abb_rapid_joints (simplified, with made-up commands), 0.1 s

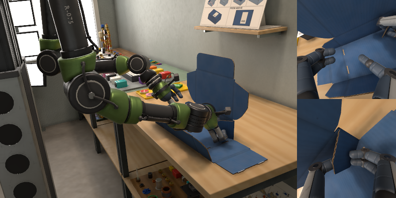R joints -5 -3 73 93 -37 49, 569 -93 823, 63 20 -75, -35 -79 -50, 1, tips 0 -3 131, 12 14 121, -12 16 127. L joints -30 -15 107 14 -54 81, 472 47 907, 72 15 -68, -18 -90 -39, 53, tips 0 37 135, 12 -33 134, -12 -33 134. Torso joints 742. Base. Camera 42 -903 1301, 28 90 -33, 94 -32 -9
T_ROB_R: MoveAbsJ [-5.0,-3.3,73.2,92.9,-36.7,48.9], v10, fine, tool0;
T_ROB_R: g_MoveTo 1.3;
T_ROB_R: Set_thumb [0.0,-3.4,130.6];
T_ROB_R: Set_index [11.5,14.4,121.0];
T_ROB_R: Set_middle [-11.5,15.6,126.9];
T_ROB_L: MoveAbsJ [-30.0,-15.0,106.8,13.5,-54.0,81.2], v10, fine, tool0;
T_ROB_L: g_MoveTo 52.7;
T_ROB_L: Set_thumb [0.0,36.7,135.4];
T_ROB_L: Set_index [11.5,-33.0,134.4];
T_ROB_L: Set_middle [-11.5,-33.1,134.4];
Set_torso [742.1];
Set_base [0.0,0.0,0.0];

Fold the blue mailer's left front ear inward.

T_ROB_R: MoveAbsJ [-5.0,-2.6,70.8,94.6,-37.3,47.0], v100, fine, tool0;
T_ROB_R: g_MoveTo 0.0;
T_ROB_R: Set_thumb [0.0,11.9,118.6];
T_ROB_R: Set_index [11.5,11.9,127.0];
T_ROB_R: Set_middle [-11.5,10.3,125.7];
T_ROB_L: MoveAbsJ [-28.3,-20.6,111.3,12.8,-58.7,54.7], v300, fine, tool0;
T_ROB_L: g_MoveTo 43.1;
T_ROB_L: Set_thumb [0.0,26.7,132.4];
T_ROB_L: Set_index [11.5,-27.0,133.4];
T_ROB_L: Set_middle [-11.5,-27.1,133.4];
Set_base [0.0,0.1,0.0];
